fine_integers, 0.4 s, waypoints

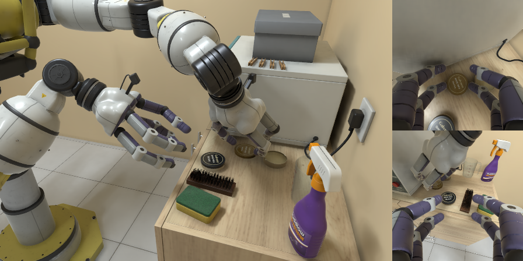R 787 56 94, 83 24 -51, 33 -94 11, 84, tips 29 -55 235, 29 55 235, -29 54 235, -29 -55 234. L 949 244 50, 15 57 -81, 97 -26 0, 65, tips 29 46 235, 29 -45 234, -29 -45 234, -29 45 234. Camera 1096 -485 501, -36 79 -51, 91 42 1
78678,5588,9369,-26119,-5312,-15151,8415,2948,-5489,23463,2948,5485,23477,-2948,5442,23479,-2948,-5454,23428,94904,24417,5038,-21230,-16241,-6892,6525,2948,4573,23501,2948,-4512,23408,-2948,-4499,23414,-2948,4502,23415

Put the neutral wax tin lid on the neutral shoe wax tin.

78667,5568,9382,-26118,-5311,-15154,8404,2948,-5454,23453,2948,5432,23470,-2948,5408,23457,-2948,-5426,23416,94935,24457,4490,-21260,-16248,-6920,6550,2948,4569,23507,2948,-4560,23417,-2948,-4547,23423,-2948,4548,23424
